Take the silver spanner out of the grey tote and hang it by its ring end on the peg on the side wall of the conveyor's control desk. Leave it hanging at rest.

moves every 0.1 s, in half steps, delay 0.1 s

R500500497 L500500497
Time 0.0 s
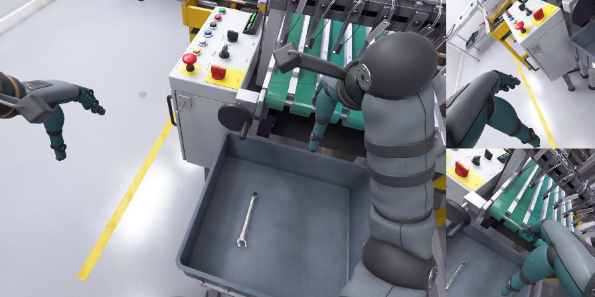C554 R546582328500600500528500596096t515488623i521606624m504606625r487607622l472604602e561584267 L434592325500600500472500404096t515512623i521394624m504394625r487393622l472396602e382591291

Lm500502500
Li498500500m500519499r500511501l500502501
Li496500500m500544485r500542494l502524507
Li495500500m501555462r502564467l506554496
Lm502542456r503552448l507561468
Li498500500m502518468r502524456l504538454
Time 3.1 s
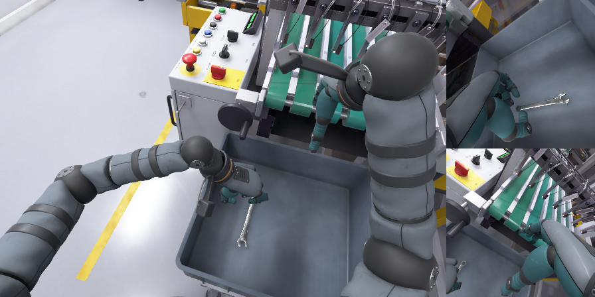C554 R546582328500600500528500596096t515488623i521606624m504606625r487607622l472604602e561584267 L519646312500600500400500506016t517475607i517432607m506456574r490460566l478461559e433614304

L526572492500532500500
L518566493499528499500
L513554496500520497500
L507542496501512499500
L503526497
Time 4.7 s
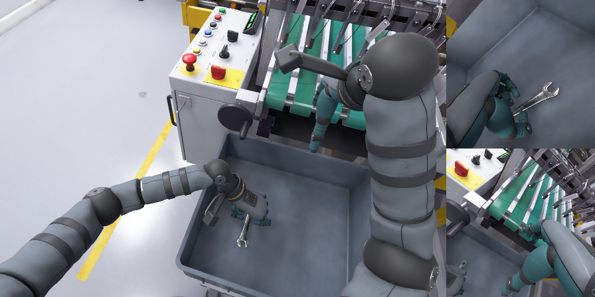C554 R546582328500600500528500596096t515488623i521606624m504606625r487607622l472604602e561584267 L525673311500600500404500528016t517475607i517432607m506456574r490460566l478461559e441624298

L497520497
L497510497
Lt500499500
Lt500495500i500504501
hold
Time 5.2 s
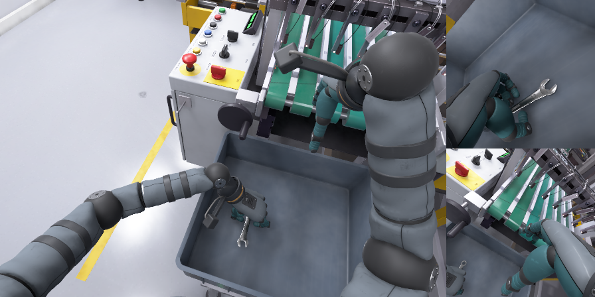C554 R546582328500600500528500596096t515488623i521606624m504606625r487607622l472604602e561584267 L525675311501600500404500529013t517473606i517434607m506456574r490460566l478461559e441625298

hold
Li501504501
Li500504501
Lt500498501i500504501
Lt501497501i500504501
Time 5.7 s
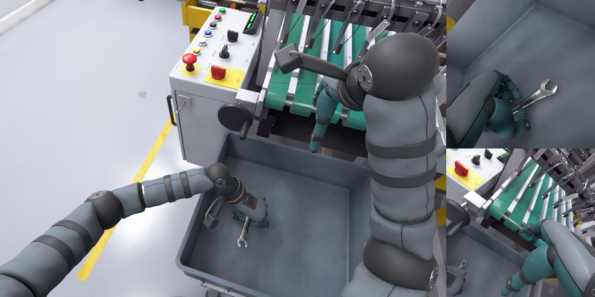C554 R546582328500600500528500596096t515488623i521606624m504606625r487607622l472604602e561584267 L525675311501600500404501529007t517469606i518439607m506456574r490460566l478461559e441625298

Lt501496501i501504501
Li501504501
Lt500497500i500504501
Lt500501500i499500500
Lt500499499i500502499m500500499r500500498
Lt501498498m500500497r500500497l501499498
Lt501497499i501503499
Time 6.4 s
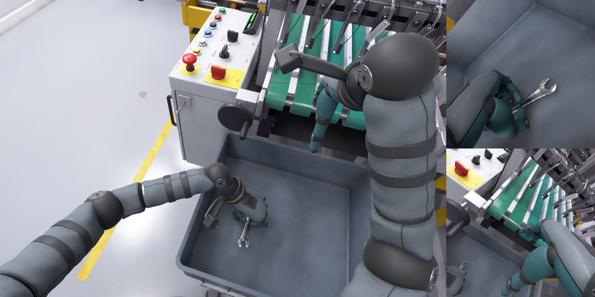C554 R546582328500600500528500596096t515488623i521606624m504606625r487607622l472604602e561584267 L525675311501600500404501529003t517466606i519442607m506456573r490460565l479461559e441625298

Lm500500497r500500497l501500497
Lm500500497r500500497l500500498
hold
hold
L493498499m500500498r500499498l500499499e500492506
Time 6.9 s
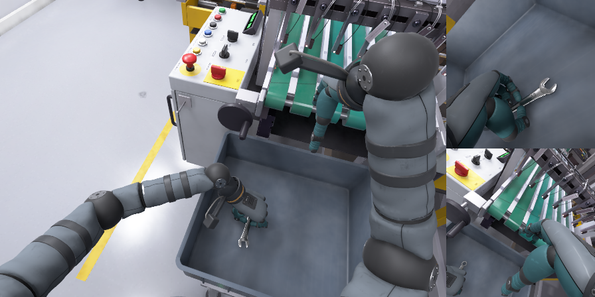C554 R546582328500600500528500596096t515488623i521606624m504606625r487607622l472604602e561584267 L525675311501600500404501529002t518466606i519442607m506456569r490460561l479460556e441625298

L493486499
L494468500
L492450500t500497499i500504499
L484434501t500496498i500505499m500500499r500499499l500500499
L480422503t500495497i500505498m500499498r500499498l500500498
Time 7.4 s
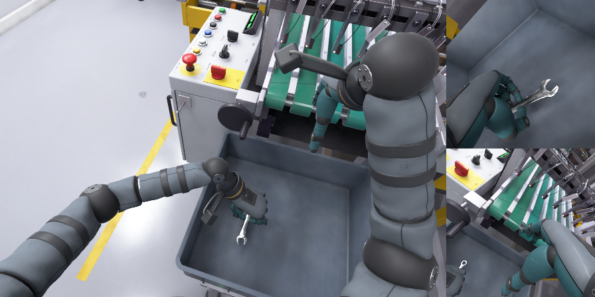C554 R546582328500600500528500596096t515488623i521606624m504606625r487607622l472604602e561584267 L523665311500600500404500528002t518466606i519443607m506456567r490459560l478459554e438621301

L470412504503500500500t501493497i501506498m500499498l500499498
L463406505510498502500m500499498r500499498l500499498
L455404505518496502500m500500498
L450408507527494502500
L442418515534492503500
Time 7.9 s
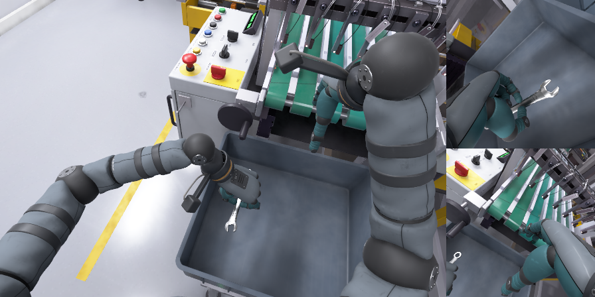C554 R546582328500600500528500596096t515488623i521606624m504606625r487607622l472604602e561584267 L513640313499599514403496525002t518466607i519444607m506455564r490457557l478458552e428610306

L433430523535492502500e442456509
L426446533535492502500m500500499r499499499l500500499e435464502
L420462542535490502500e432476494
L419480549534490503500e428486487
L416496554534492503500
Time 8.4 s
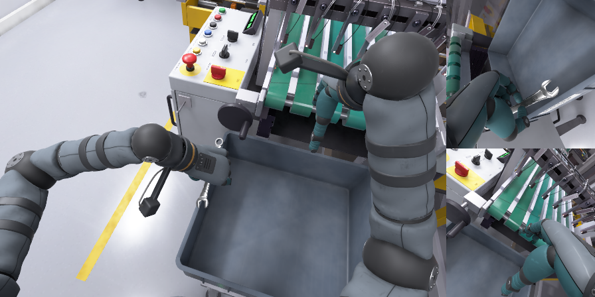C554 R546582328500600500528500596096t515488623i521606624m504606625r487607622l472604602e561584267 L492627325495589546402487514002t518466607i519444607m506455563r490457556l478458551e410602305

L422510560533494502500
L429520562531492503500
L440526559528492503500
L451530556527494502500
L458530552524494502500t500492495
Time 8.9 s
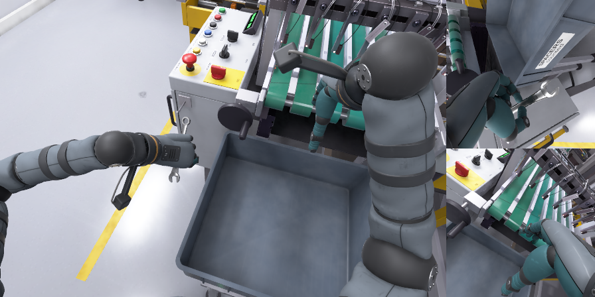C554 R546582328500600500528500596096t515488623i521606624m504606625r487607622l472604602e561584267 L474632343490572568401483503002t518466607i519444607m506455563r490457556l478458551e393605297

L467530546521496502500
L476528541518496502500
L480526534514496500500
L486522525511498500500
L491518520508498500500
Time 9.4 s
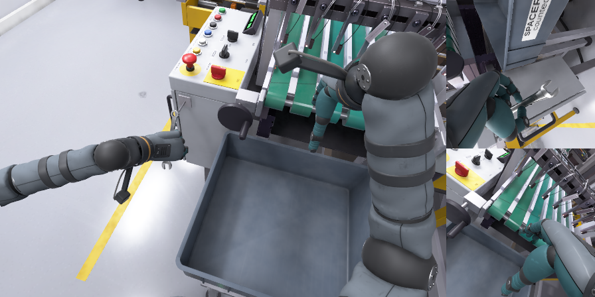C554 R546582328500600500528500596096t515488623i521606624m504606625r487607622l472604602e561584267 L467639354486561578402482497001t518466607i519444607m506455563r490457556l478458551e389608293

L494510511
hold
hold
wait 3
L501496496
hold
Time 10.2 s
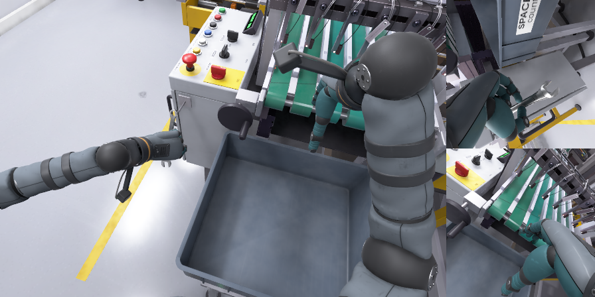C554 R546582328500600500528500596096t515488623i521606624m504606625r487607622l472604602e561584267 L466641355486559579402482496001t518466607i519444607m506455563r490457556l478458551e389609293

hold
hold
L503506509508498500500
L505514517514498500500
L505516517510498499500
L504512516
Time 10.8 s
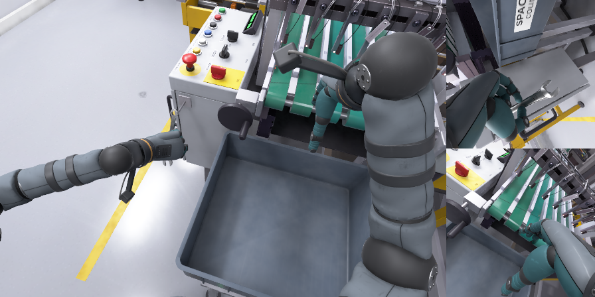C554 R546582328500600500528500596096t515488623i521606624m504606625r487607622l472604602e561584267 L467643359485554583402483493001t518466607i519444607m506455563r490457556l478458551e390612293

L504510516504500499500
L507512516509500497500
L505516517513500496500
L505516520517500495500
L508516523524500493500
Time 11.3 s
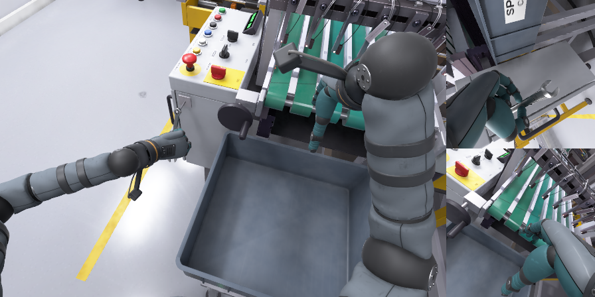C554 R546582328500600500528500596096t515488623i521606624m504606625r487607622l472604602e561584267 L469646364486547587401487492001t518466607i519444607m506455563r490457556l478458551e392616292

L508516526528500492500
L508514528528500492500
L510510530528500492500
L511506531528500492500
L511506531527500493500
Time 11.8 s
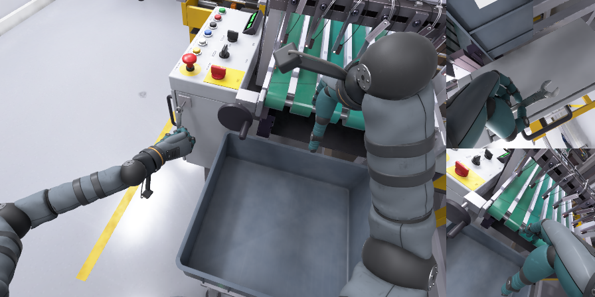C554 R546582328500600500528500596096t515488623i521606624m504606625r487607622l472604602e561584267 L471649372489526596401496489001t518466607i519444607m506455563r490457556l478458551e398629287

L510506530526500495500
L507506524523500495500
L504506516516498496500
L503504509509498497500
L500500503504500499500i501504499
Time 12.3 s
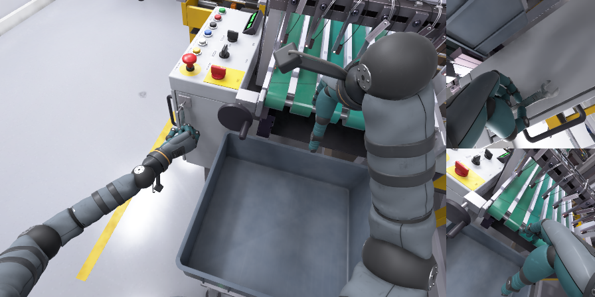C554 R546582328500600500528500596096t515488623i521606624m504606625r487607622l472604602e561584267 L473650379489508599401503488001t517466607i519444607m506455563r489457556l478458551e409640281

hold
hold
hold
hold
Lt501494496i500503498
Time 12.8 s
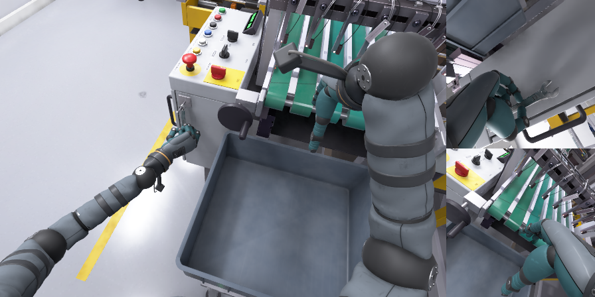C554 R546582328500600500528500596096t515488623i521606624m504606625r487607622l472604602e561584267 L473651380489507599401504489001t518466607i519444608m506455563r490457556l478458551e409641281

Lt500498499i500501500
Lt500501500i500499500
Lt500502500i500499500
Lt500502500i500498500
Lt500503500i500497500
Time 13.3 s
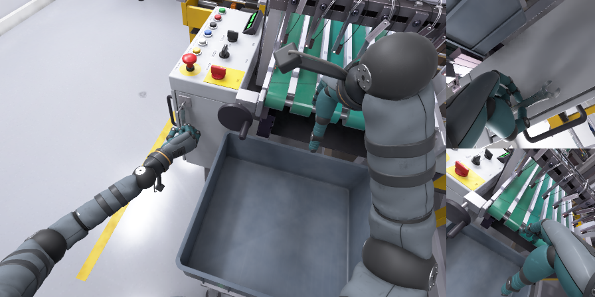C554 R546582328500600500528500596096t515488623i521606624m504606625r487607622l472604602e561584267 L473651380489507599401504489004t518468607i519443608m506455563r490457556l478458551e409641281

Lt500505500i500493500m500501502r500501502l500500501
Lt500506501i499491500m500501506r500502503l501501504
Lt499503499i498493500m500502507r500502507l501503504
Lm500501507r500501504l501501504
L499498496t500501499i499498500m500500506r500500504
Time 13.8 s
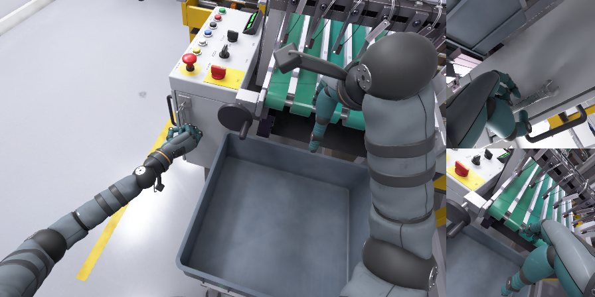C554 R546582328500600500528500596096t515488623i521606624m504606625r487607622l472604602e561584267 L473651380489507599401504489013t517474607i518433608m506457570r490459562l478461555e409641281

L496498484t500507501i499493500r500500502l501500502
L490500467t499509501i499491500r500500502l500500502
L484500449t499507500r500500502e465502476
L479498436l500500502
L477498425r500501501
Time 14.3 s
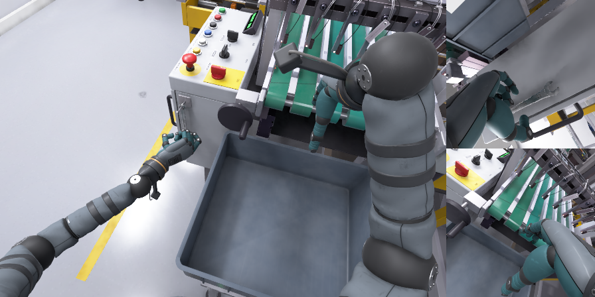C554 R546582328500600500528500596096t515488623i521606624m504606625r487607622l472604602e561584267 L470651369489508599401504489027t516482607i516424608m506457574r490459565l478460558e401641275

L474498419r500501501
L474496422
L478496432
L482498442
L486500452
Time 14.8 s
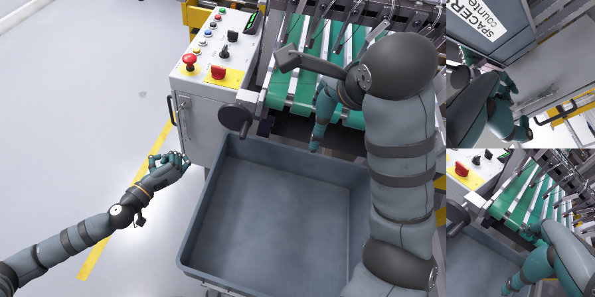C554 R546582328500600500528500596096t515488623i521606624m504606625r487607622l472604602e561584267 L464650350489508599401504489027t516482607i516424608m506457574r490460566l478461559e391641262

L492498472
L496498490
hold
hold
hold
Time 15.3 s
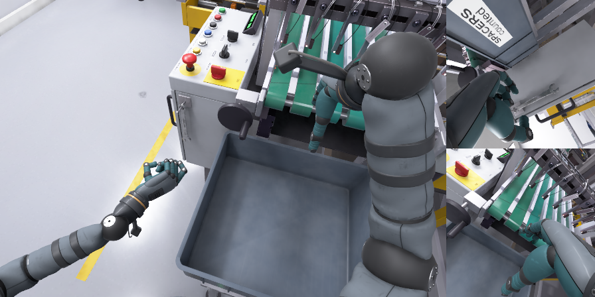C554 R546582328500600500528500596096t515488623i521606624m504606625r487607622l472604602e561584267 L463650346489507599401504489027t516482607i516424608m506457574r490460566l478461559e389641259

hold
hold
hold
hold
hold
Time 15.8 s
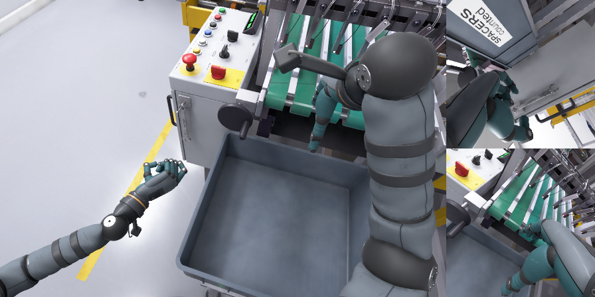C554 R546582328500600500528500596096t515488623i521606624m504606625r487607622l472604602e561584267 L463650346489507599401504489027t516482607i516424608m506457574r490460566l478461559e389641259

done
